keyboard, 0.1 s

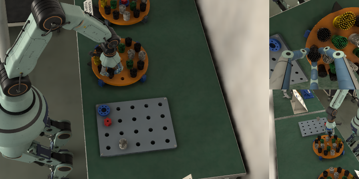R -76 1551 1075, 0 100 1, 65 0 76, 27, tips 0 -22 145, 19 10 146, -19 11 145. Base. Camera 1649, 2 85 53, 100 -3 0

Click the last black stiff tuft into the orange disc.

> a1 f5 x15
